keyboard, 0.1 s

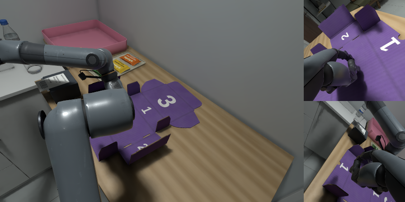R -108 409 270, 9 100 4, -56 2 83, 0, tips 36 77 95, 30 110 120, 6 40 65, -13 38 59. L -106 539 474, -1 100 1, -68 -1 74, 0, tips 35 -77 94, 30 -111 120, 6 -40 65, -13 -37 59. Base. Camera 551, 5 70 71, 100 -8 0

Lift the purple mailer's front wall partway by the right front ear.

R> d3 s1 L> d3 s2
